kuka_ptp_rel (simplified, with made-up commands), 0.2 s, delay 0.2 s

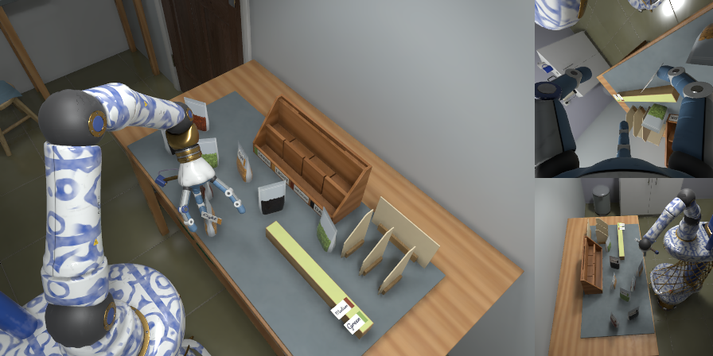R joints -43 33 -13 106 -19 74 23, 393 93 222, -20 -60 -78, 92 17 -36, 117, tips 0 -58 146, 52 30 147, -71 41 147. Torso joints 565. Base. Camera 134 -408 1078, 41 45 -79, 74 -67 0

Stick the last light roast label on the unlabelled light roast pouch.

PTP_REL {A1 -1.12, A2 2.08, A3 0.49, A4 -3.47, A5 3.60, A6 1.94, A7 4.78}
GRIP(113.7)
SET_thumb({thumb_x 0.0, thumb_y -0.9, thumb_z 1.0})
